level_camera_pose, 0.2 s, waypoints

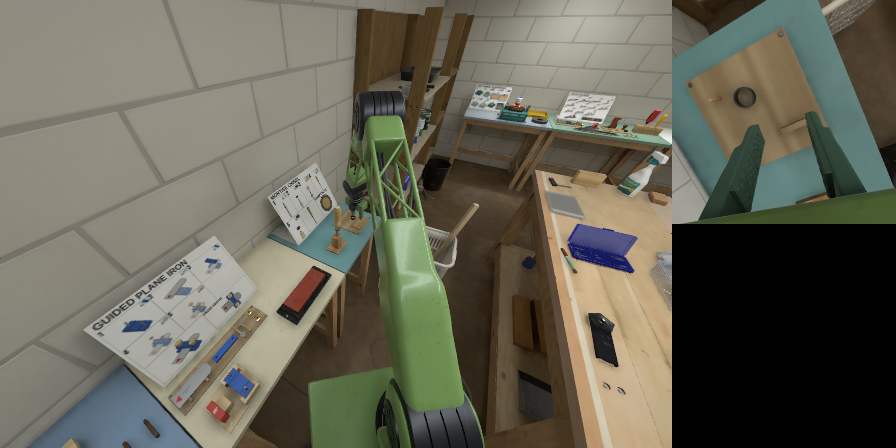R 120 805 969, 13 97 21, 75 4 -66, 44. Base. Head -9 42. Camera 884, 0 67 75, 100 0 0
R530701492513597521575504434044 B500500500 E500500

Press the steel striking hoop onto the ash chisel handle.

R529703497509599514574503433044
